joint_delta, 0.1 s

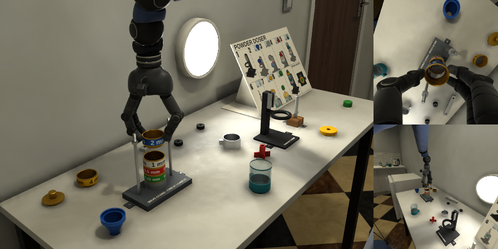R joints 117 15 -116 100 -67 23 140, 749 24 170, 0 0 -100, 83 56 0, 48, tips 0 -35 176, 15 36 178, -15 36 178. Torso joints 619. Base. Camera -2 564 604, 69 -60 -41, -66 -75 -2

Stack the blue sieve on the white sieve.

R488500499502504485504484t500515496i500487497m500486497 B500500500
